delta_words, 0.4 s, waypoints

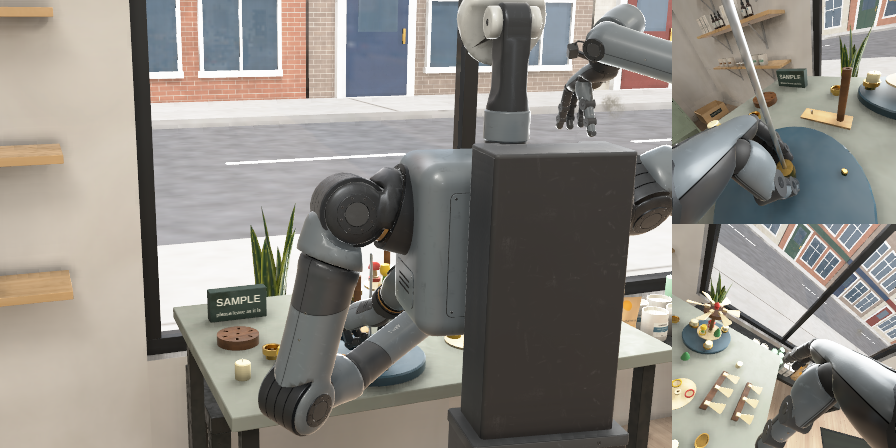R 484 216 1698, 0 100 0, -17 0 99, 96, tips 17 -13 122, 29 106 123, 6 107 125, -18 107 121. L 67 627 1563, 14 91 39, 94 0 -34, 23, tips 17 -23 124, 25 -61 126, 6 -64 124, -13 -40 66. Base. Camera 670, 0 24 97, 100 -1 0

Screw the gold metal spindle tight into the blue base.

R left 1 tipaway 0t500500500 L right 1 up 1 cw 49 close 20t504459483i498520491m500520491r500500497 B500500500
